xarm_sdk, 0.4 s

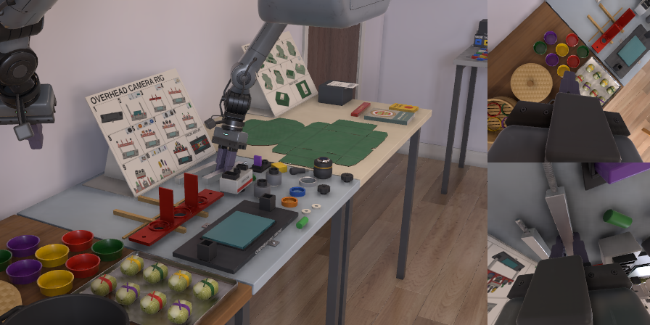R 427 -312 797, 5 31 -95, -99 15 0, 19. L 376 421 1118, 33 -46 -83, -81 -59 0, 0. Base. Camera -474 1170 1480, 46 -81 -35, -87 -49 0
right.set_servo_cartesian([427.4, -311.7, 797.3, -179.8, 18.2, -98.5])
right.set_gripper_position(175)
left.set_servo_cartesian([375.7, 420.7, 1117.7, 179.9, -34.3, -54.1])
left.set_gripper_position(0)
base.move(0.0, 0.0, 0.0)

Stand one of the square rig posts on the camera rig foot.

right.set_servo_cartesian([424.8, -297.4, 845.4, -181.7, 11.3, -110.4])
right.set_gripper_position(81)
left.set_gripper_position(3)
base.move(0.2, 0.2, 0.0)
